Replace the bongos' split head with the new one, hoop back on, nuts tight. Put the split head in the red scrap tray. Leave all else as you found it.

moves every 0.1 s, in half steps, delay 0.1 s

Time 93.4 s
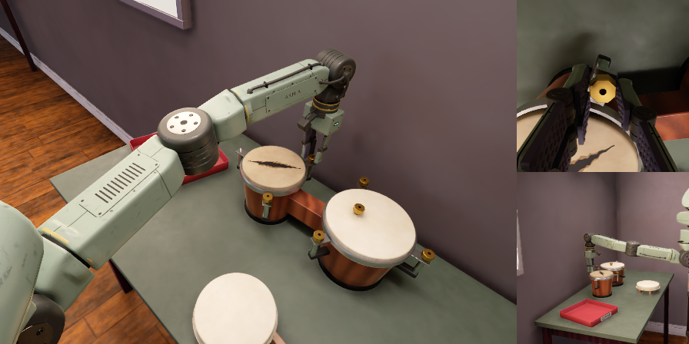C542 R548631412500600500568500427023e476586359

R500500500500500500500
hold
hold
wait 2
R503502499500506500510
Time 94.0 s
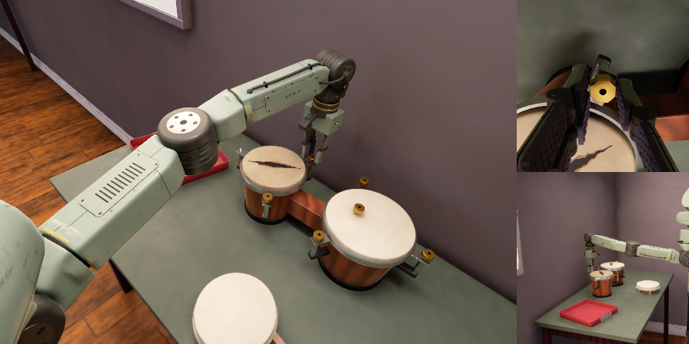C542 R548631412500600500570500428023e476586360

R503502499500520500506
R501502498500560500500
R499500502500598500500
R499500502500620500500
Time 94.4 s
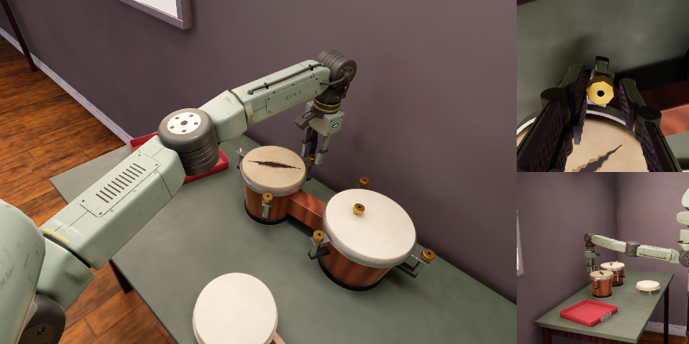C542 R548631412500600500546500411030e476586360

R500500500500622500500e500496500
R500500500500622500500
R499498502500622500500
R500500500500622500500
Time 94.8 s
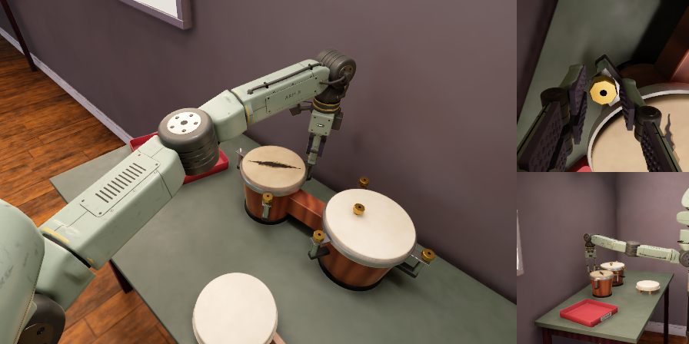C542 R548631412500600500460500408030e476586360

R500502500500622500500
R500500500500624500500e498498499
R500500500500622500500
R500498500500624500500
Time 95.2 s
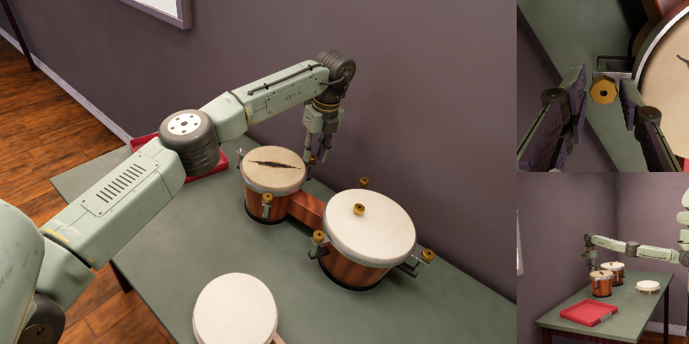C542 R548631412500600500404500473030e477587359

R500500500500622500500
R500500500500624500500e496496500
R500500500500616500490
R500500500500568500500
